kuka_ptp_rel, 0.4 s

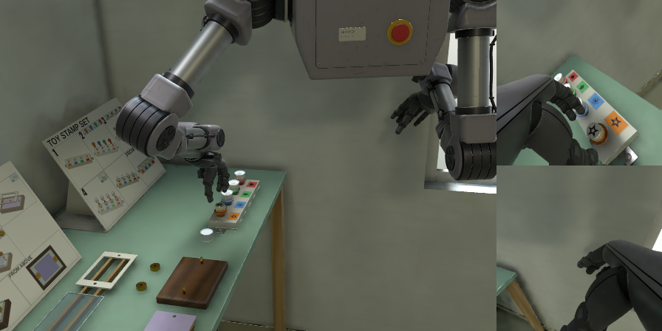R joints -23 0 137 21 -70 25, 361 -178 232, 10 57 -81, 98 -19 -1, 96, tips 15 -12 123, 26 105 124, 5 106 125, -16 106 122, -40 102 103. L joints -49 36 124 29 -34 -6, 228 341 100, -1 0 -100, -91 41 1, 51, tips 15 -14 124, 23 -79 125, 5 -80 125, -11 -40 66, -27 -38 59. Torso joints 570. Base. Camera -1129 215 759, 92 2 -39, 1 -100 -4

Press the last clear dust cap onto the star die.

L: PTP_REL {A1 -10.64, A2 -5.38, A3 -4.18, A4 -33.56, A5 10.21, A6 39.48}
L: GRIP(51.3)
